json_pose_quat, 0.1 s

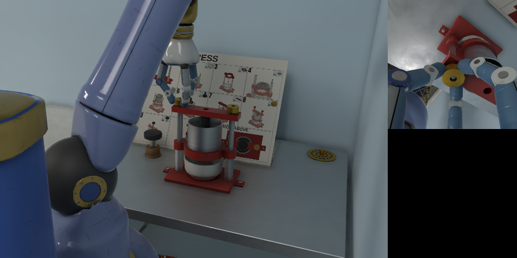R 515 -66 203, 0 -1 -100, -11 -99 1, 22, tips 0 -18 146, 19 6 146, -13 14 146. Base. Camera -443 -235 510, 92 13 -37, 15 -99 3
{"arm": {"position": [0.515, -0.066, 0.203], "rotation": [0.004, 0.999, -0.053, -0.002], "gripper": 0.022, "thumb": [0.000, -0.018, 0.146], "index": [0.019, 0.006, 0.146], "middle": [-0.013, 0.014, 0.146]}, "base": [0.000, 0.000, 0.000]}

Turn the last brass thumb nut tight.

{"arm": {"position": [0.516, -0.067, 0.203], "rotation": [0.004, 0.983, -0.183, -0.003], "gripper": 0.007, "thumb": [0.000, 0.001, 0.136], "index": [-0.009, 0.001, 0.131], "middle": [0.004, -0.009, 0.131]}}
